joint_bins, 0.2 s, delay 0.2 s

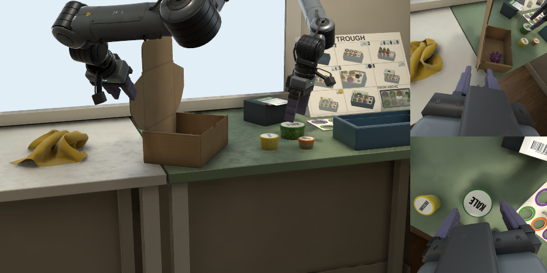R joints 27 58 -133 122 43 -60 83, 65 -260 73, 19 -3 -98, -16 -99 0, 94. L joints 16 43 -23 88 -79 5 9, 416 203 215, -2 -77 -64, -100 2 0, 34. Torso joints 752. Base. Camera -260 1592 521, 31 -91 -27, -95 -31 -2

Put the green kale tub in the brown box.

124 127 132 125 128 128 128 255 128 128 128 128 128 128 128 93 129 128 128 128
